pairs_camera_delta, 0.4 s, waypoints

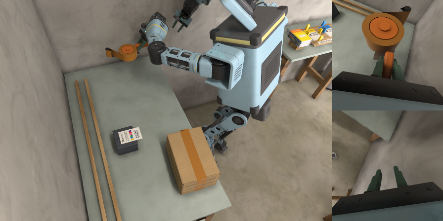R 69 -551 1663, -39 39 83, -79 -60 -10, 34. L -176 -400 1561, -63 70 33, -51 -69 52, 22. Base. Camera 1211, 3 -61 -79

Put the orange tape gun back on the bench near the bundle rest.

R: position x=+0 y=+0 z=+0 | L: position x=-12 y=+84 z=+95 rotation rx=+0.0 ry=+0.1 rz=+0.0 grip=-22 | base forward=+0 left=+0 turn_left=-0.1
